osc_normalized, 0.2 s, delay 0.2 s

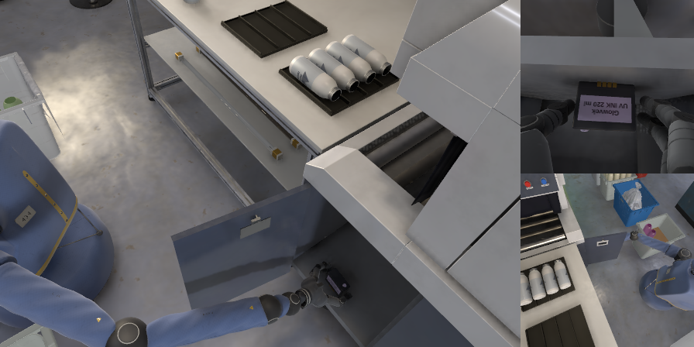R 1233 21 268, 68 59 -44, -66 75 0, 108, tips 0 -66 177, 15 64 178, -15 64 178. Camera 964 -605 1643, -5 62 -78, 99 14 5

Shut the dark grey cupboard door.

[-0.110, -0.093, 0.071, 0.000, 0.000, 0.000, -0.42, 0.000, 0.000, 0.000, 0.000, 0.000, 0.000, 0.000, 0.000, 0.000]
